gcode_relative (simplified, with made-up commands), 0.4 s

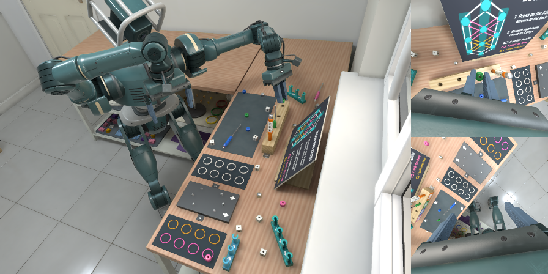R 416 -17 1100, 0 0 -100, 0 -100 0, 110. L 422 403 953, 38 0 -93, 22 -97 9, 17. Base. Camera 1105 -186 1638, -68 25 -69, 46 88 -13

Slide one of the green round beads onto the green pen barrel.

T2 G91 G1 X-3.7 Y-13.8 Z2.0 A-0.3 B-1.1 C2.3 S0.4
